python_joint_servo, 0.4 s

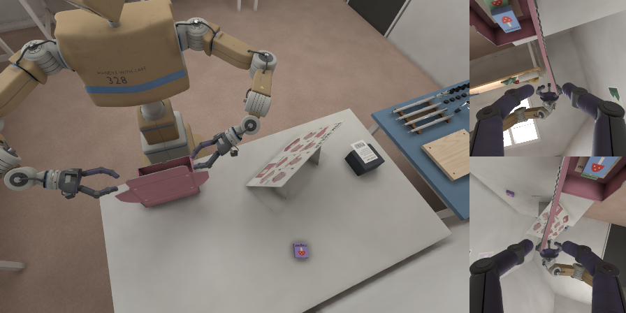R joints 82 45 -80 82 -42 36 -45, 494 -124 288, 12 89 -43, -97 1 -23, 36, tips 0 -27 146, 0 26 147. L joints 81 50 -77 84 -46 38 -49, 485 158 288, 13 -89 -44, 97 2 24, 35, tips 0 27 146, 0 -25 146. Torso joints 520. Base. Camera 892 170 1023, -46 15 -88, 28 96 2
right.servo_j([1.440, 0.788, -1.393, 1.438, -0.730, 0.633, -0.794])
right.gripper.move(0.036)
right.move_thumb(0.000, -0.027, 0.146)
right.move_index(0.000, 0.026, 0.147)
left.servo_j([1.410, 0.870, -1.338, 1.460, -0.796, 0.662, -0.857])
left.gripper.move(0.035)
left.move_thumb(0.000, 0.027, 0.146)
left.move_index(0.000, -0.025, 0.146)
torso.move(0.520)
base.move(0.000, 0.000, 0.000)

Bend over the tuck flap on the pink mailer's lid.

right.servo_j([1.466, 0.743, -1.412, 1.362, -0.732, 0.698, -0.847])
right.gripper.move(0.037)
left.servo_j([1.421, 0.845, -1.337, 1.413, -0.790, 0.686, -0.869])
left.gripper.move(0.036)
left.move_index(0.000, -0.026, 0.147)
